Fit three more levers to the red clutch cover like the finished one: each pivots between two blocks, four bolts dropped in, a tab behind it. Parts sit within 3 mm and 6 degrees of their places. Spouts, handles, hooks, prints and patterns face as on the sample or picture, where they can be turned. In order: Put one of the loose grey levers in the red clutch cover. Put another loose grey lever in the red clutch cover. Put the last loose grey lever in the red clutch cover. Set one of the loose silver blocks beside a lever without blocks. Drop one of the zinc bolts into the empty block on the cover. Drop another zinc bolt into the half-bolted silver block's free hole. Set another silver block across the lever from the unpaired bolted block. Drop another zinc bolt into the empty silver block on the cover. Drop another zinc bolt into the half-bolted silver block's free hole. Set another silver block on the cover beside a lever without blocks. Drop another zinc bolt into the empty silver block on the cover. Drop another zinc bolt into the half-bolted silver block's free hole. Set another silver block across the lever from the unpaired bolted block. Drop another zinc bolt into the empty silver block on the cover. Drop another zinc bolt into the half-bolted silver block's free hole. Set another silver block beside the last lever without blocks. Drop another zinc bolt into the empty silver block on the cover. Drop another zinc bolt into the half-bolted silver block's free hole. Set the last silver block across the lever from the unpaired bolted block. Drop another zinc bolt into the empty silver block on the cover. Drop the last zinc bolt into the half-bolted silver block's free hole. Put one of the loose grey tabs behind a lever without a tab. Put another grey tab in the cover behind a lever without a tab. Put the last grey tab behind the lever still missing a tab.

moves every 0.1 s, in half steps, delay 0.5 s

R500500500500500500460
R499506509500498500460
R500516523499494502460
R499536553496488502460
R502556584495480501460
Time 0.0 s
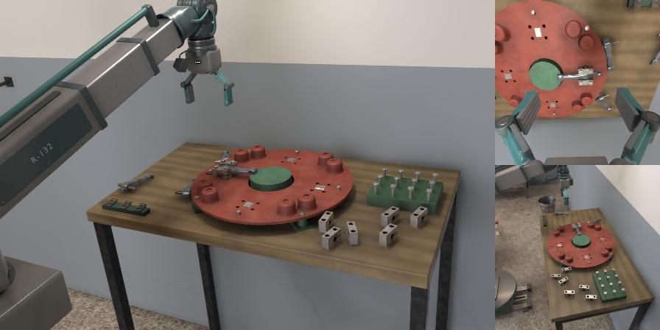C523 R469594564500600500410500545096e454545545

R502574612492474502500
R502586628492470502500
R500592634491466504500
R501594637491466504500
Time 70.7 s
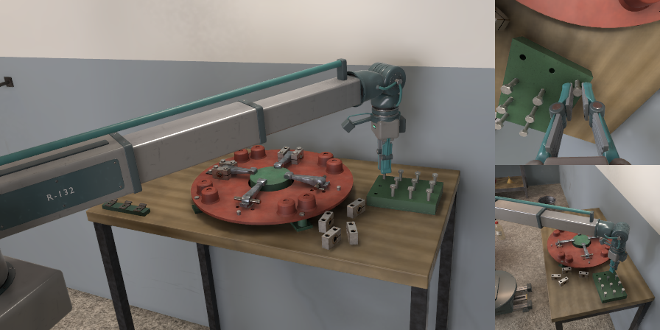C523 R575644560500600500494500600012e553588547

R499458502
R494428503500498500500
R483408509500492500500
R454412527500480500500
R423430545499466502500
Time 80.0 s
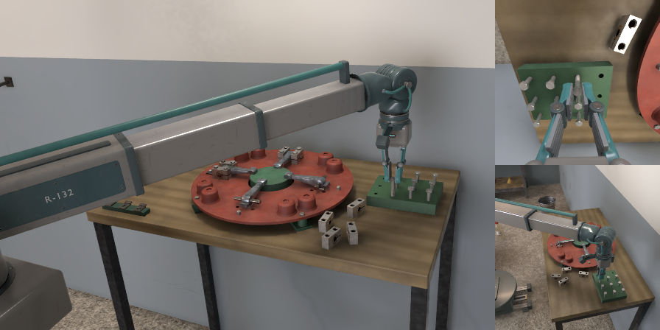C523 R574637537500600500410500545012e552583526

R385498630
R382500630
R383500633
R383500633
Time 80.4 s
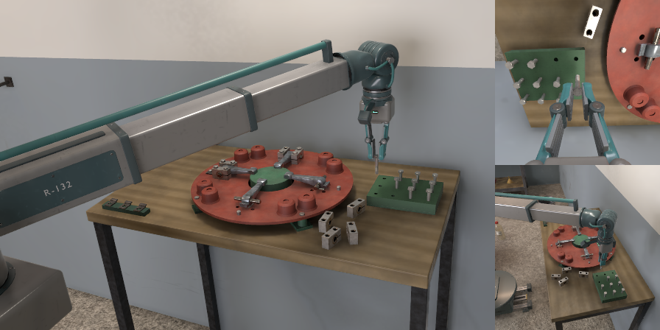C523 R565627547500600500410500545012e545573533

R383500633
R381500632
R383500629
R394500619
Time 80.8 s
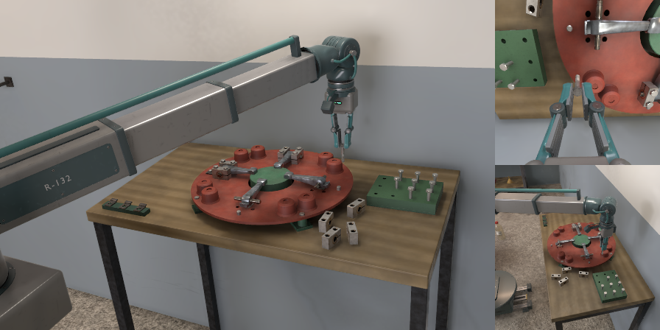C523 R547626567500600500410501544012e529572551

R411502601
R438508570
R465514540
R484514516
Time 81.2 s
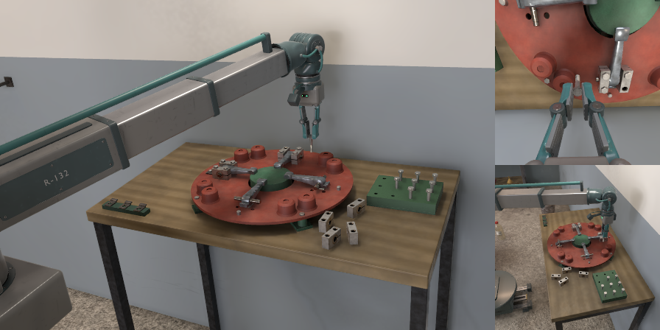C523 R529626588500600500410501545012e513572569

R494510506
hold
hold
hold
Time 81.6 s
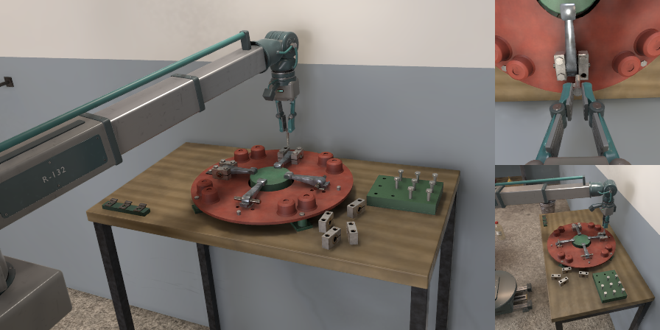C523 R516627603500600500410501544012e500572583

R500506500
R500510500501500498500
R500518500
R500522500
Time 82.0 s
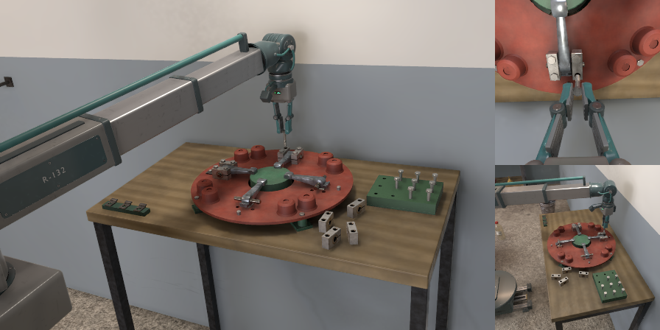C523 R515629604500600500410500545012e498574585

R500530500
R500534500
R500540500
R500542500
R500538500
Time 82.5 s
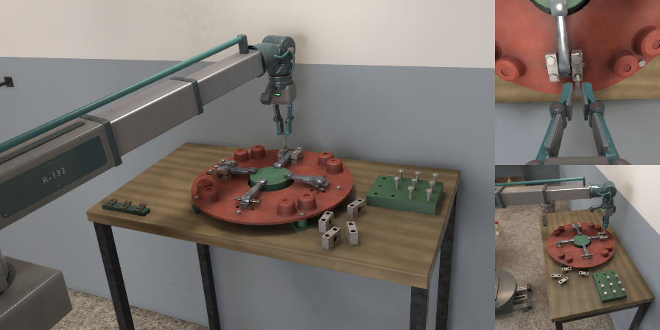C523 R515630604501600500410501545012e498575585

R500530500
hold
hold
hold
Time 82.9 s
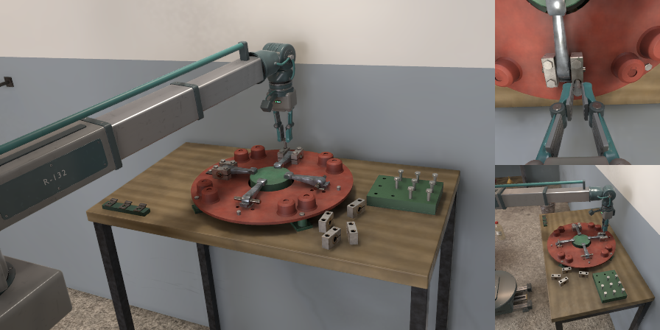C523 R515635604501600500410501545012e498579585

hold
R500500500500500500510
hold
hold
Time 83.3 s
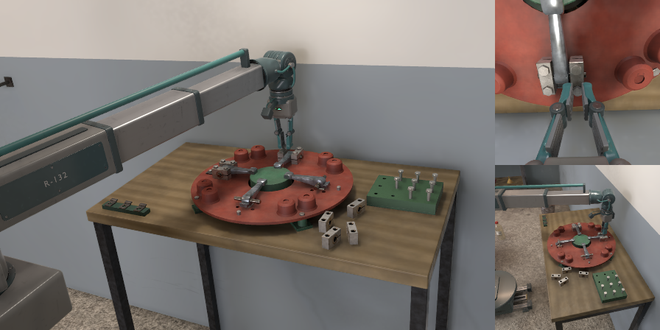C523 R515640604501600500410501545012e498584585

hold
hold
hold
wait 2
R501488498
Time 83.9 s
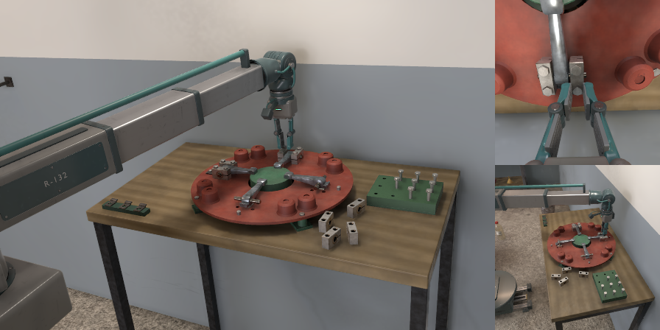C523 R515640604501600500410501545020e498584585

R503476490500504500540
R512476460500512500540
R522482427500522500540
R534494386500534500535
R543498356500544500500
R549500336500552500500
R551500329500556500500
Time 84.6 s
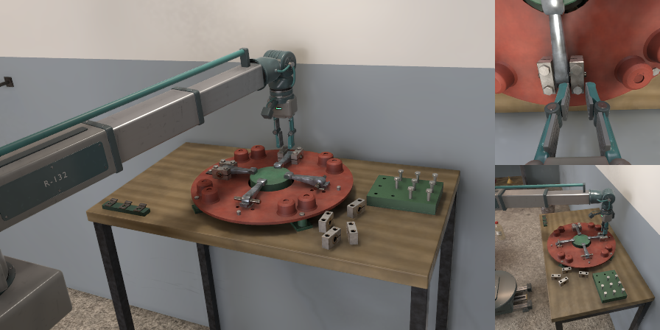C523 R515639604501600500411501545022e498583585

R552500327499558502500
R552500327499558502500
R551500326499558502500
R551500326500558500500
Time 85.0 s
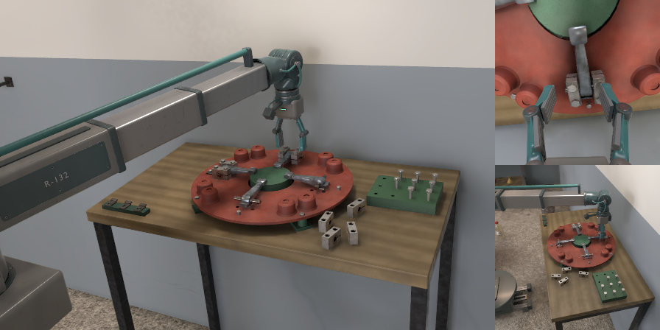C523 R519637590501600500418501557063e501581572

R551500326500558500500
R552500327500558500500
R552500327500558500500
R551506329497558501500
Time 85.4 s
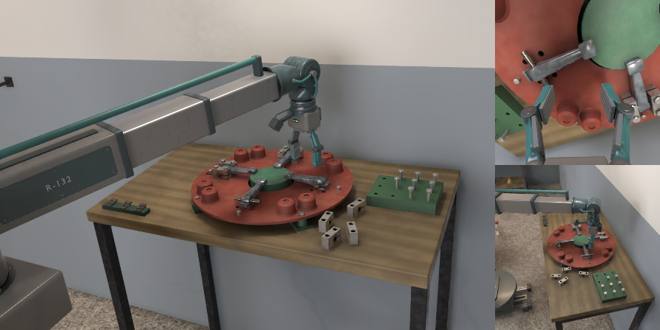C523 R527637564501600500439500579063e507581548

R548524338497552501500
R543544356497546501500
R532554394500532500500
R520554433500520500500
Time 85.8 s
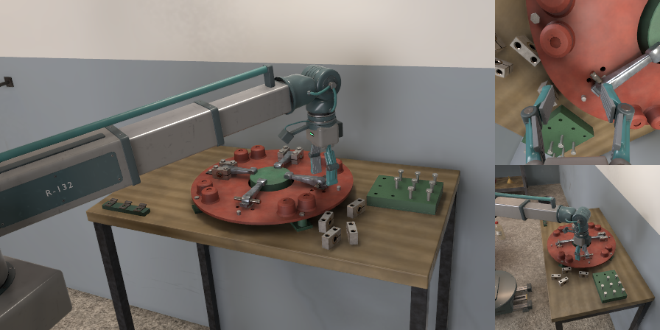C523 R535637537500600501466499594063e513582524

R509536468
hold
R500508496
hold
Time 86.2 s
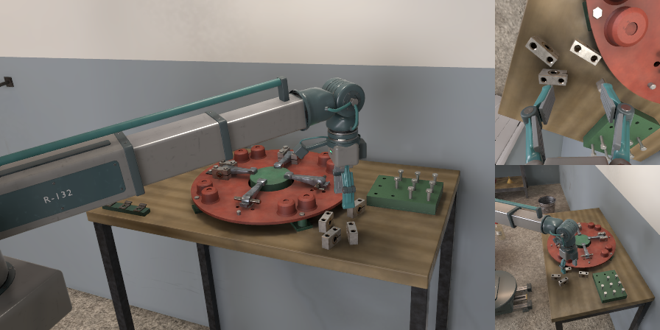C523 R543639512500600500494500600063e520584502

hold
hold
R500506500
R500514500
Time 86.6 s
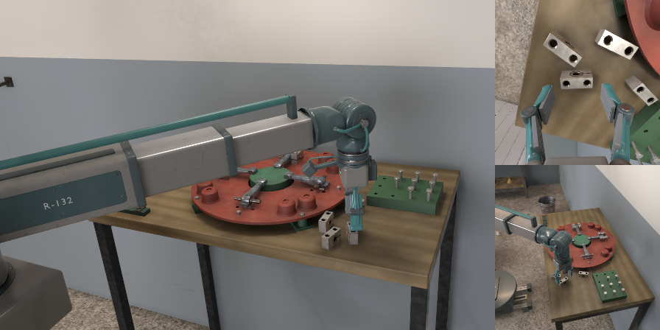C523 R545646504500600500503500600063e522590494

R500526500
R502534501
R502534501
R500530500
hold
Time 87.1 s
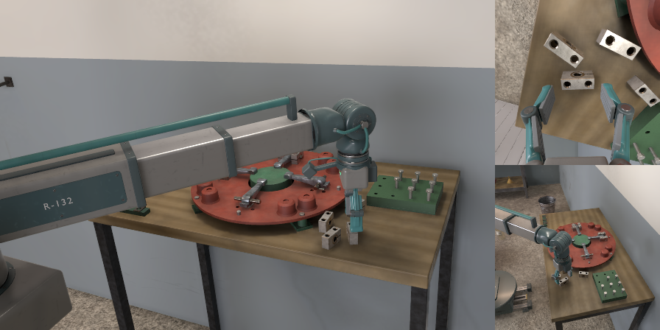C523 R545647503500600500503500600063e522590494

hold
hold
R500500500500500500475
hold
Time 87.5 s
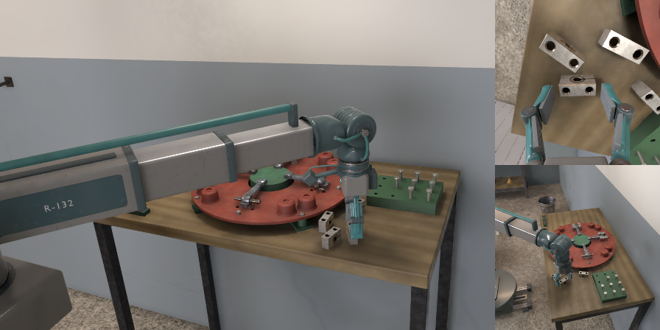C523 R545651503500600500503500600063e522594494

hold
hold
hold
hold
hold
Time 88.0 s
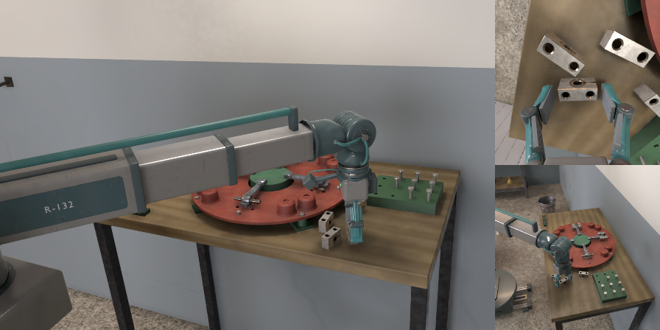C523 R545653503500600500503500600063e522596494

hold
R500482500
R501462503
R498430511500496500500
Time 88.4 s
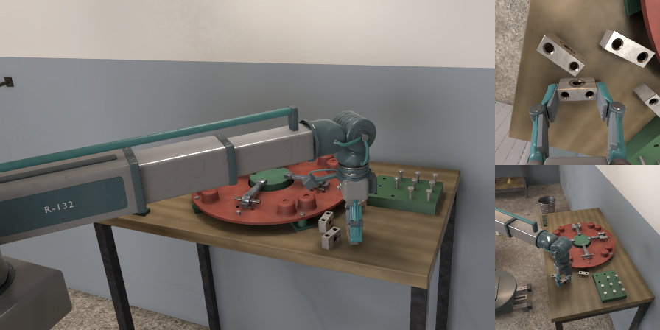C523 R545653503500600500503500600049e522596494

R497408526500488500500
R494404561500470500500
R491414599500450500500
R488442632500430500500
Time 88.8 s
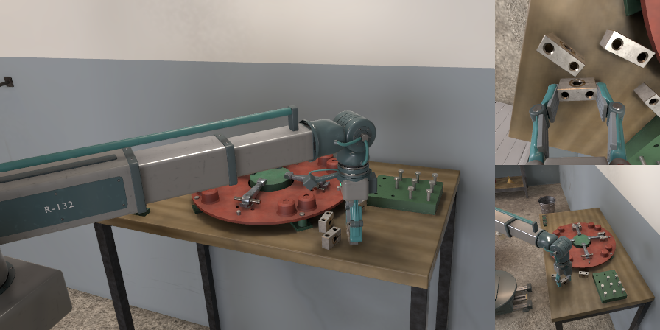C523 R545653503500600500503500600049e522596494

R485468653500416500500
R483486664500410500500
R481494667500406500500
R483498668500406500500
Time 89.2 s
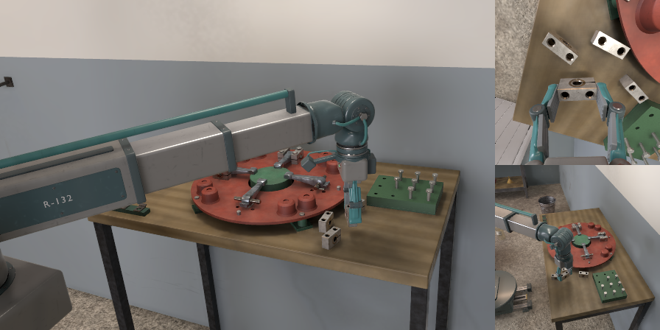C523 R545641506500600500498500600049e521585497

R482500666502408501500
R484508650502418501500
R486516626502434501500
R490528585501456498500
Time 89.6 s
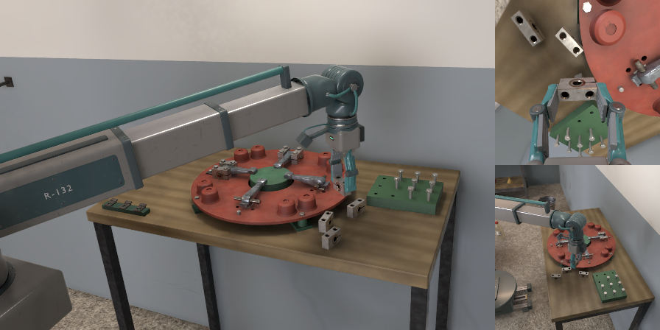C523 R543634528500600500459500591049e521579516

R494532550
R497526521500488500500
hold
R499506502
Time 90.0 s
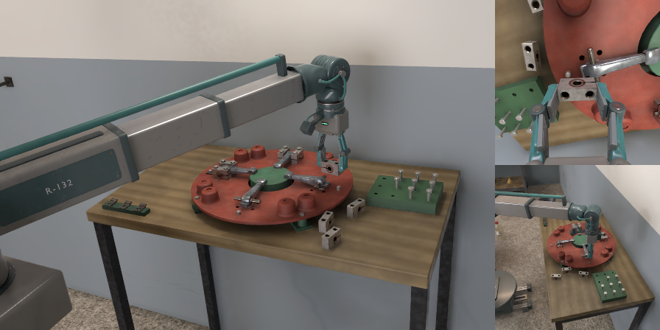C523 R540634553500600500421500561049e520579539

R500502500500500500500
hold
hold
R500506500
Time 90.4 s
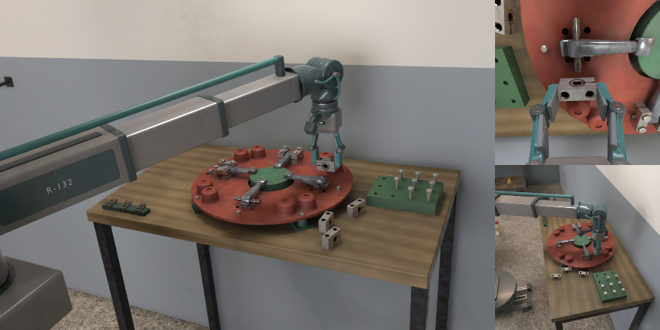C523 R539638564500600500411500545049e519583549

R498514499
R498526499
R498532499
R499528497
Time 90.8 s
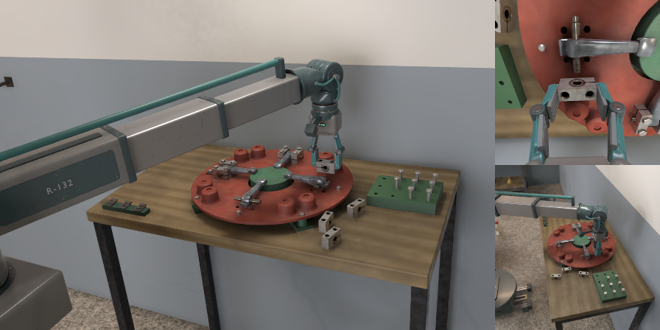C523 R539639564500600500410500544049e519584549

R497518494
R494508487
R489502480
R486500473
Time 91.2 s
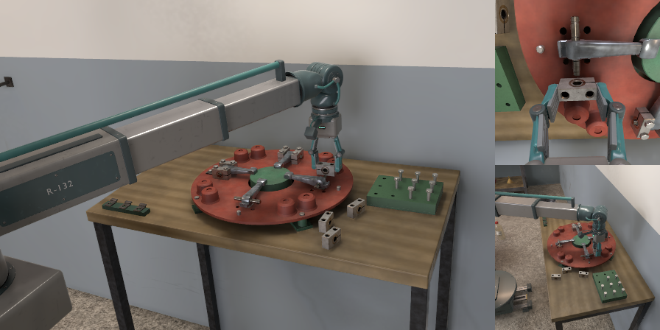C523 R539642564500600500410500544049e519585549

R485500470
R487500474
R492500479
hold
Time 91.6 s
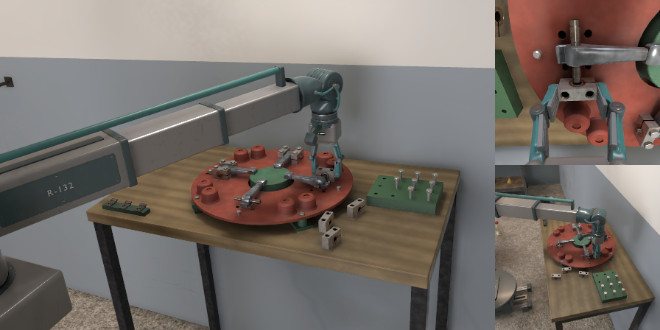C523 R538645563500600500410500544049e518588549

R497500494
hold
hold
hold
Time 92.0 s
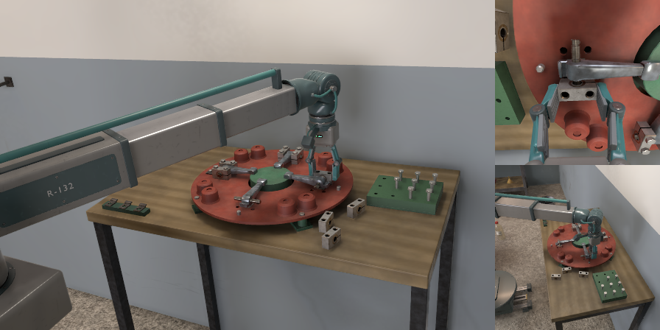C523 R536645559500600500410500544049e516588545

R500500500500500500510
hold
hold
hold
hold
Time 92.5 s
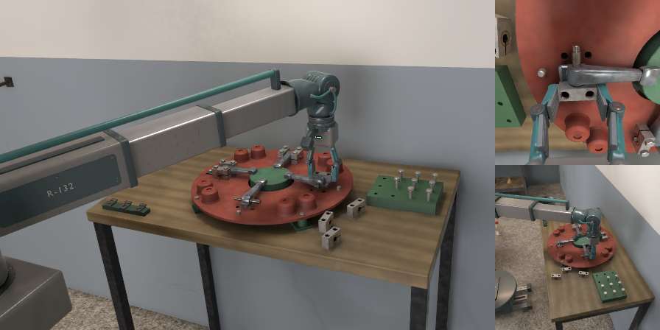C523 R536645558500600500410500544049e515588543

hold
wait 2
R500480500
R503460499500502500464
R519450495500512500500
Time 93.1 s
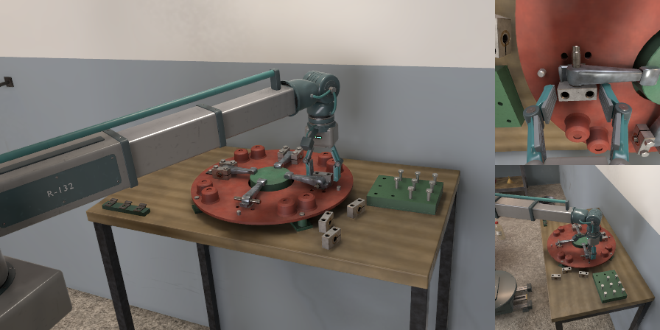C523 R536645558500600500410500544059e515588543

R542456487500528500500
R586470476500556500500
R624484466500584500500
R656494459500608500500
R670500455500620500500
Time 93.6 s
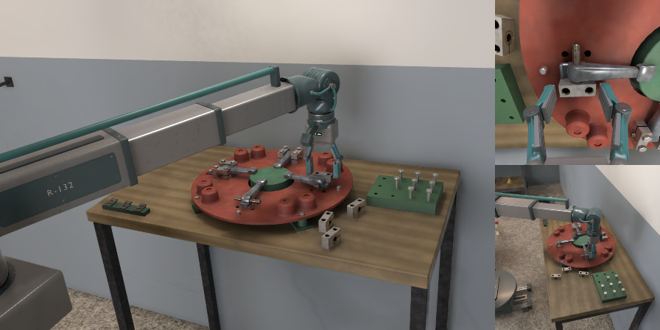C523 R536641558500600500411500545059e515587543

R665502455500616500500
R649504459500604500500
R609514469501576498500
R568522482501548498500
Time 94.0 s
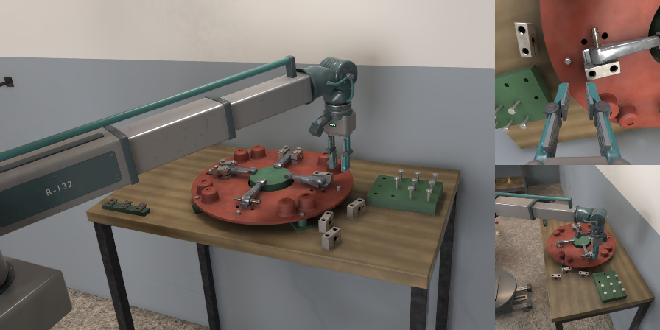C523 R548637554500600500428500569023e525582541

R534522490
hold
hold
R500502500
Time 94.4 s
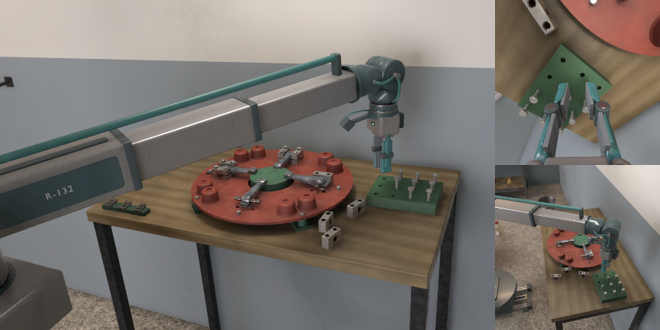C523 R573637548499600500479500598023e549581536

hold
hold
R500508500
R500514500
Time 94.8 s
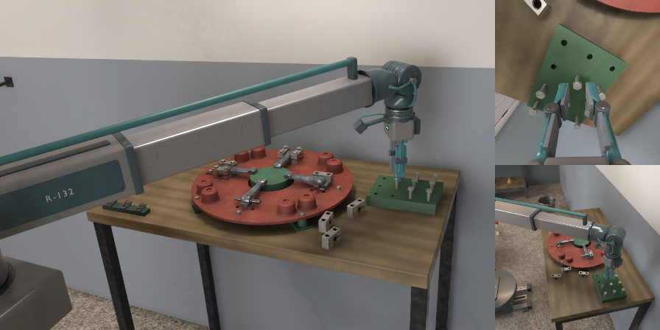C523 R579640546500600501494499600023e557584534

R500520500
R500522500
R500518500
hold
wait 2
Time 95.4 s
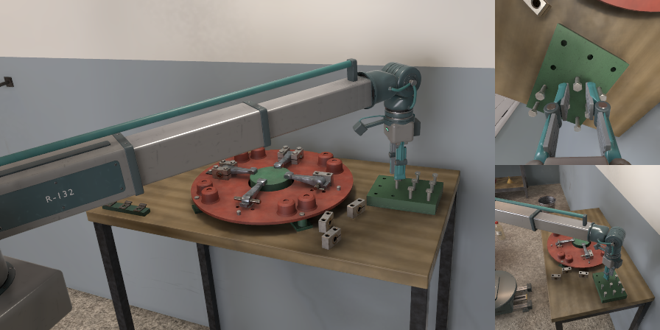C523 R579641546500600500494500600023e557585534

R500500500500500500477
hold
hold
hold
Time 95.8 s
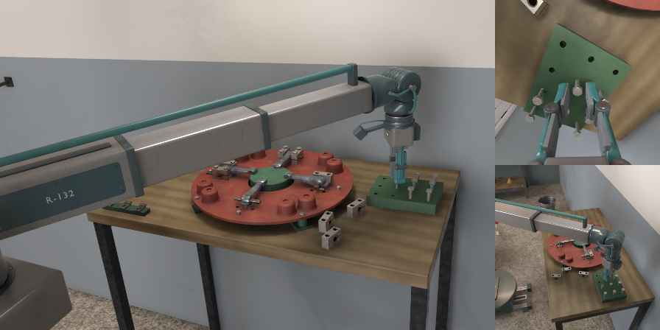C523 R579644546500600500494500600023e557588534

hold
hold
hold
hold
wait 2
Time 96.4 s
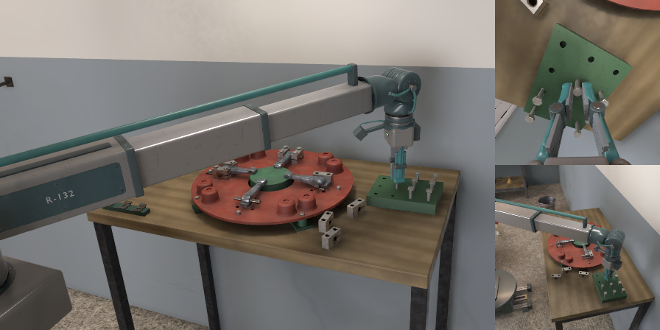C523 R579644546500600500494500600013e557588534

R500480500
R497458501
R492426502500502500500
R478406506500506500500
R444412516499516502500
